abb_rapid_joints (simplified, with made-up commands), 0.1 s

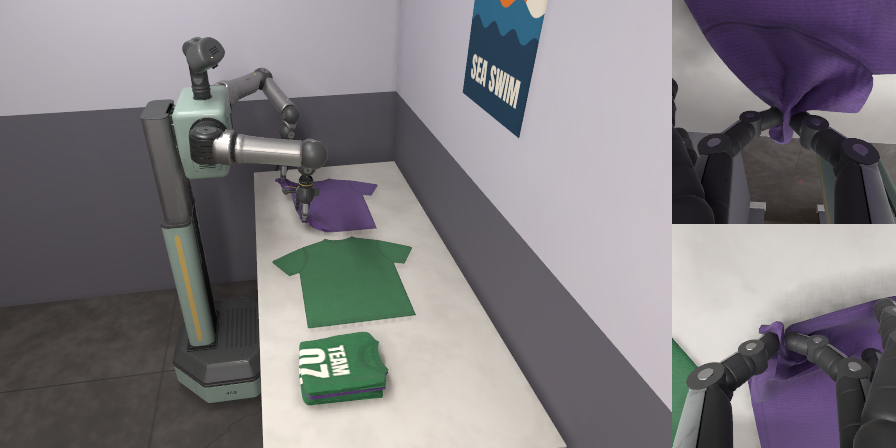R joints 85 12 -109 104 -71 -4 91, 393 -12 859, -10 1 -100, 0 100 1, 2, tips 0 -12 143, 23 78 145, 0 8 144, -23 78 145. L joints 93 60 -115 130 -75 -4 -112, 321 283 894, -18 0 -98, 0 -100 0, 2, tips 0 12 144, 23 -88 140, 0 -8 145, -23 -91 139. Torso joints 785. Base. Camera 278 -1762 1939, 12 83 -54, 99 -15 -1
T_ROB_R: MoveAbsJ [85.2,12.4,-109.1,104.2,-71.0,-3.9,91.2], v10, fine, tool0;
T_ROB_R: g_MoveTo 1.9;
T_ROB_R: Set_thumb [0.0,-11.8,143.1];
T_ROB_R: Set_index [23.0,77.9,145.1];
T_ROB_R: Set_middle [0.0,7.8,144.1];
T_ROB_R: Set_ring [-23.0,77.5,145.3];
T_ROB_L: MoveAbsJ [92.7,60.4,-115.5,130.2,-75.1,-4.5,-112.0], v10, fine, tool0;
T_ROB_L: g_MoveTo 2.4;
T_ROB_L: Set_thumb [0.0,11.9,144.1];
T_ROB_L: Set_index [23.0,-87.9,139.8];
T_ROB_L: Set_middle [0.0,-8.3,144.9];
T_ROB_L: Set_ring [-23.0,-91.0,138.7];
Set_torso [785.4];
Set_base [0.0,0.0,0.0];

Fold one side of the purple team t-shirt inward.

T_ROB_R: MoveAbsJ [85.8,12.7,-108.5,104.2,-71.4,-2.7,90.9], v30, fine, tool0;
T_ROB_R: g_MoveTo 0.5;
T_ROB_R: Set_thumb [0.0,-7.2,141.9];
T_ROB_R: Set_index [23.0,78.3,144.8];
T_ROB_R: Set_middle [0.0,0.8,141.1];
T_ROB_R: Set_ring [-23.0,77.7,145.3];
T_ROB_L: MoveAbsJ [95.6,60.1,-116.0,129.8,-75.7,-1.6,-112.1], v150, fine, tool0;
T_ROB_L: g_MoveTo 0.0;
T_ROB_L: Set_thumb [0.0,9.8,143.4];
T_ROB_L: Set_index [23.0,-87.0,140.1];
T_ROB_L: Set_middle [0.0,-6.3,144.4];
T_ROB_L: Set_ring [-23.0,-93.6,136.6];
Set_torso [783.7];
